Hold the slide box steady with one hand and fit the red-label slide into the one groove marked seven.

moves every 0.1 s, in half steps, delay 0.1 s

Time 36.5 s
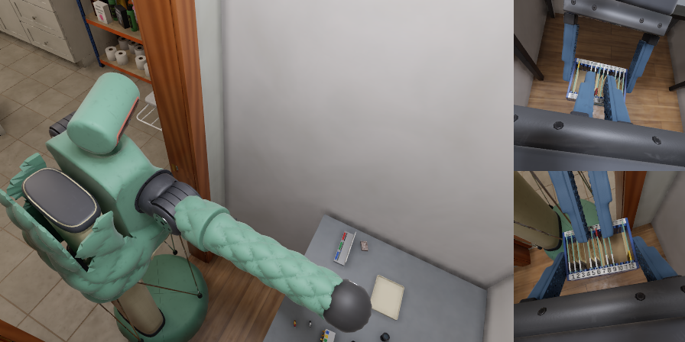C552 R513843399443572540557500582081e571702308 L512832401563564456443500418014e372858455

R499498498 L491440504
R514498492 L480432510
R528496485499502498500 L474432517
R542494477500510500500 L472442517
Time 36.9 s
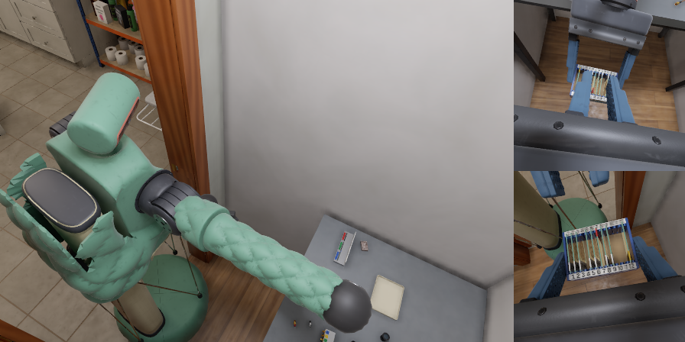C552 R516843397443572540558500582081e570700307 L509819403563564456443500418020e377858456

R550492474500518500500 L475454514
R553490477500528500500 L484472508
R550488480500536500500 L494488502
R549484483500538500500 L497496499
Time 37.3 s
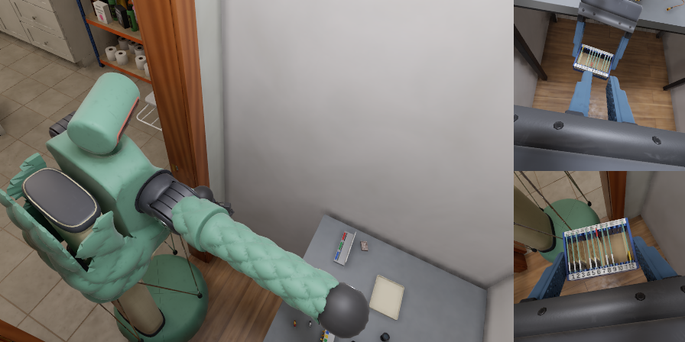C552 R528841393452572550572500569081e564694301 L506813405563564456443500418020e379858457

R547480483500538500500
R546474486500540500500
R543470489499540498500
R542464492499538498500
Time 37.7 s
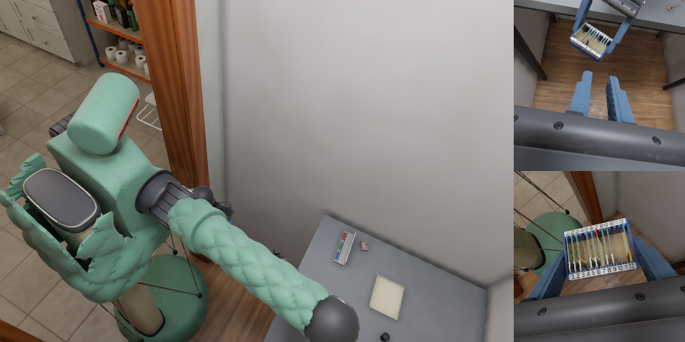C552 R538836390468572562589500546081e554688292 L506813405563564456442500418020e379858457

R542462492500538500500
R542466492502538499500
R545470489502540499500
R549476487500540500500
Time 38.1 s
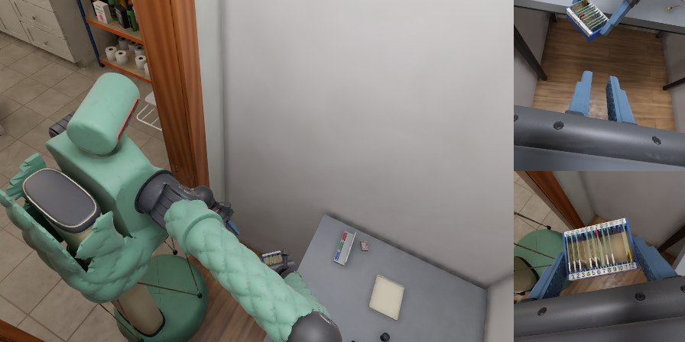C552 R548830388486572568598500519081e542686282 L506813405563564456442500418020e379858457

R552480484500540500500
R552486484500538500500
R555488481501538497500
R554490479499538498500
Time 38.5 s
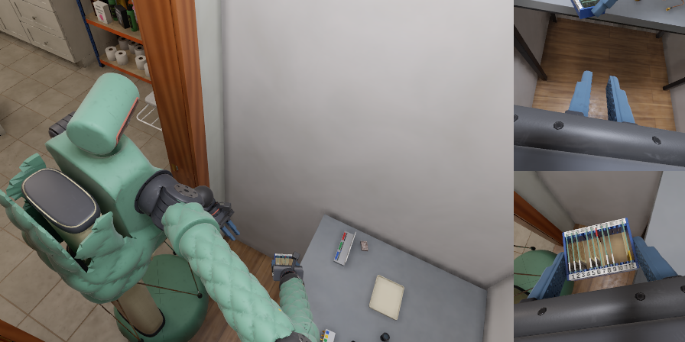C552 R559827384506572569600500491081e531689272 L506813405563564456442500418020e379858457

R552492479500538500500
R552494479500540500500
R552496479499540498500
R551496478499540498500
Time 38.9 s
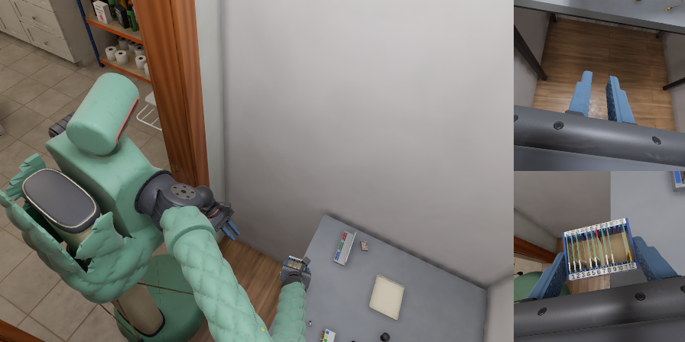C552 R571827380526572565593500463081e521697264 L506813405563564456442500418020e379858457

R551496476500538500500e454558466
R551496476500538500500e456566470
R551496476500538500500e463566476
R551496476499538498500e471560481
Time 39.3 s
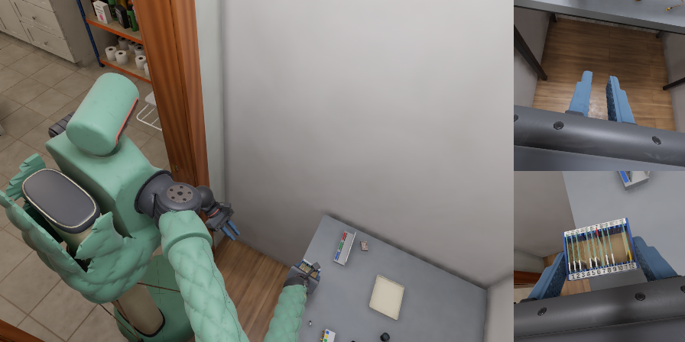C552 R582827375542572555579501438081e511710258 L506813405563564456443500418020e379858457

R551496476499538498500
R551496476499540498500
R548496475500540500500
R546506475500538500500e487572494
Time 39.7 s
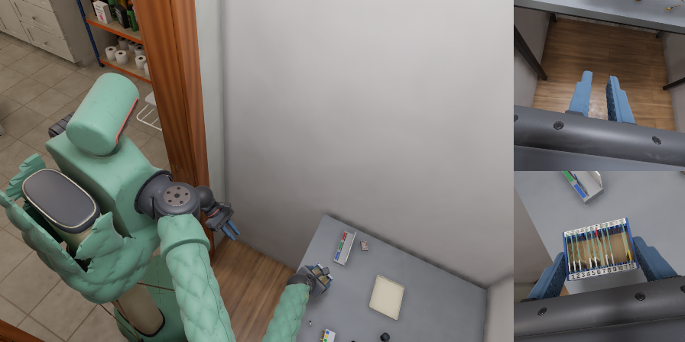C552 R594827370556572540558501418081e507722255 L506813405563564456443500418020e379858457

R541518477499538498500e493580498
R528536483499536498500e500588506
R512548491500532500500e504584509
R503554497500520500500e506566509
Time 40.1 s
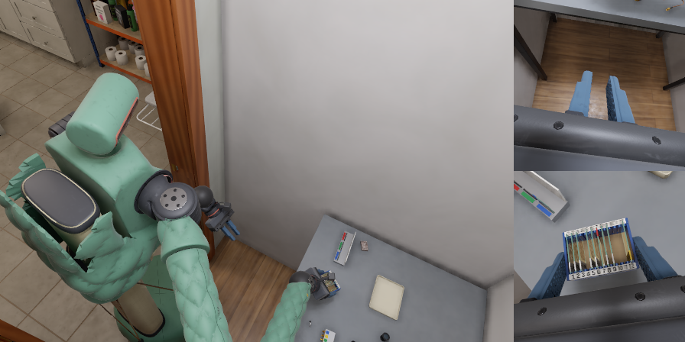C552 R600835366565572525535500406081e506740256 L506813405563565456443500418020e379858457

R497552499e510542509
R496538500e509524507
R496522500
R497508499
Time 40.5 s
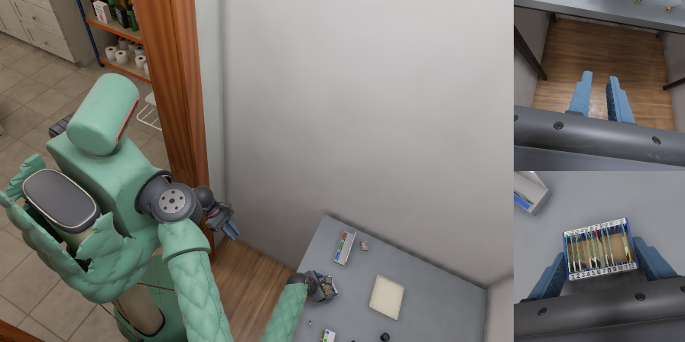C552 R600844366566572522532500405081e507747258 L506813405563564456443500418020e379858457

hold
hold
R497496499500500500526
hold
hold
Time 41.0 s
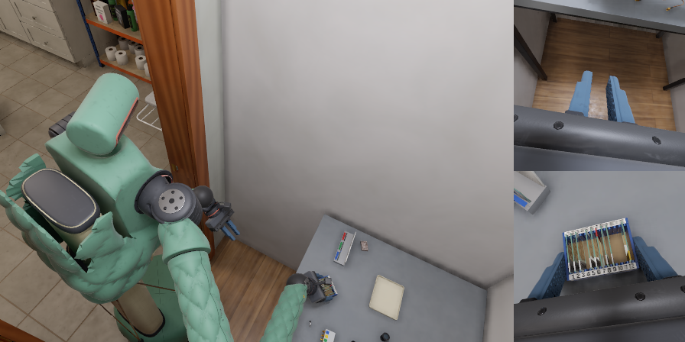C552 R600844366566572522532500405108e507747258 L506813405563564456443500418020e379858457

hold
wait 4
R496494500
R485484495
R475470491
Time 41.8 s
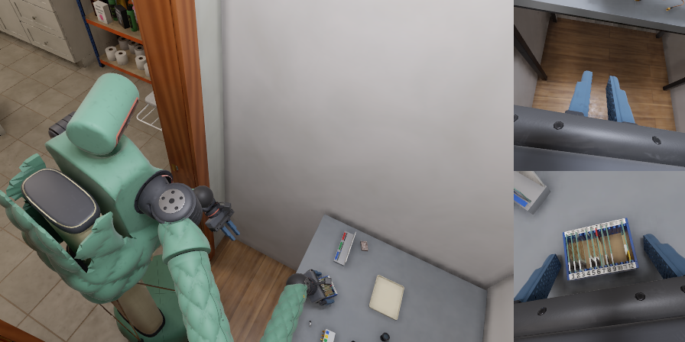C552 R599843366566572522532500405107e506746257 L506813405563564456443500418020e379858457

R465454488e466474484
R459442488e455468479
R458432486e453460480
R461430488e458452482
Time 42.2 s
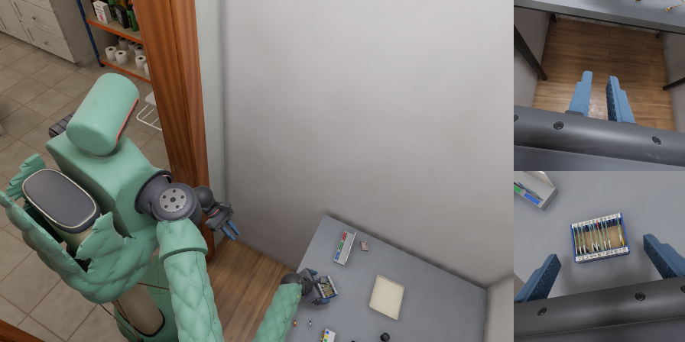C552 R592832363566572522532500405107e497739253 L506813405563564456443500418020e379858457

R465436488e462454485
R470446490e468462489
R483468494
R493488498
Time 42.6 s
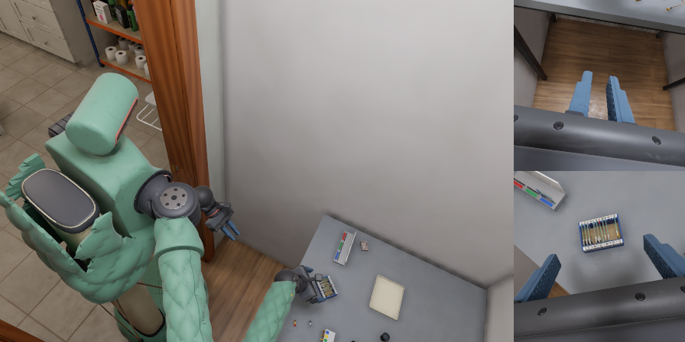C552 R586822361566572522532500405107e490731251 L506813405563564456443500418020e379858457

hold
hold
hold
hold
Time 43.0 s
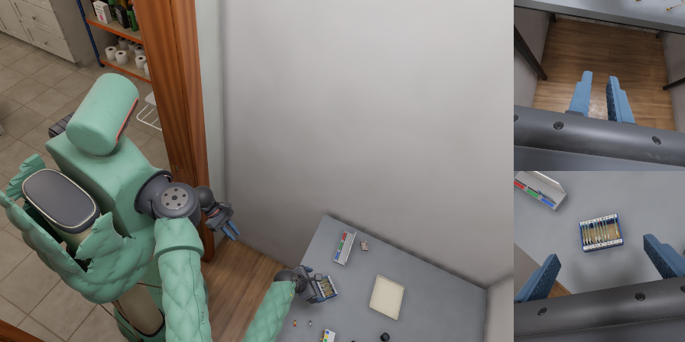C552 R586822361566572522532500405107e490731251 L506813405563564456443500418020e379858457

hold
hold
hold
hold
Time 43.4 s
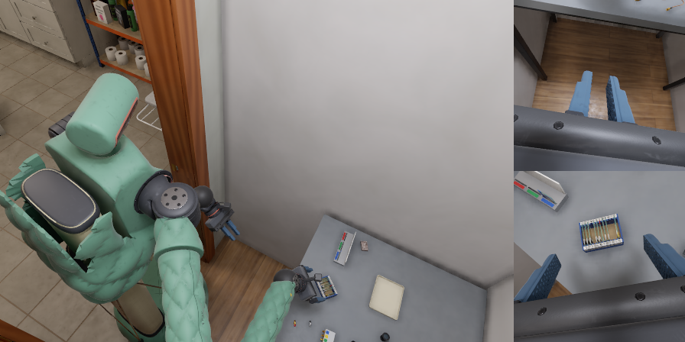C552 R586822361566572522532500405107e490731251 L506813405563564456443500418020e379858457

hold
hold
hold
hold
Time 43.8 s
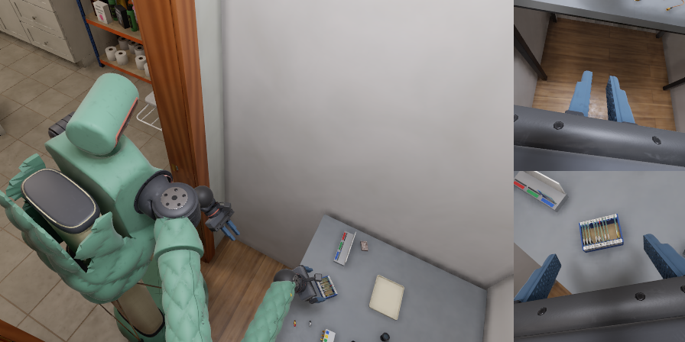C552 R586822361566572522532500405107e490731251 L506813405563564456443500418020e379858457

done
